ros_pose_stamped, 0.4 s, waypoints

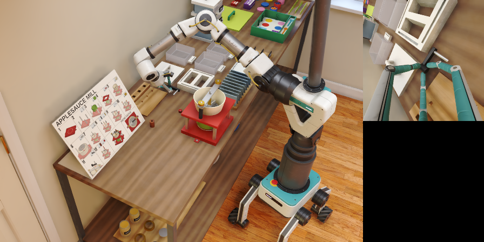R 278 -704 800, -62 -20 -76, 73 23 -65, 21, tips 0 -16 200, 16 8 199, -16 8 200. Base. Camera 1375 553 2119, -50 -53 -69, -73 69 0
pose: {position: {x: 0.2778, y: -0.7040, z: 0.7998}, orientation: {x: -0.554, y: -0.758, z: 0.279, w: 0.203}}
gripper: {position: 0.0213}
thumb: {thumb_x: 0.0000, thumb_y: -0.0157, thumb_z: 0.1996}
index: {index_x: 0.0156, index_y: 0.0080, index_z: 0.1993}
middle: {middle_x: -0.0161, middle_y: 0.0081, middle_z: 0.1998}
base: {forward: 0.0000, left: 0.0000, turn_left: 0.000}

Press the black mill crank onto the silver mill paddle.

pose: {position: {x: 0.2786, y: -0.7045, z: 0.8113}, orientation: {x: -0.555, y: -0.759, z: 0.276, w: 0.199}}
gripper: {position: 0.0026}
thumb: {thumb_x: 0.0000, thumb_y: -0.0098, thumb_z: 0.1970}
index: {index_x: 0.0063, index_y: 0.0045, index_z: 0.1962}
middle: {middle_x: -0.0064, middle_y: 0.0050, middle_z: 0.1962}
base: {forward: 0.0002, left: 0.0000, turn_left: 0.000}
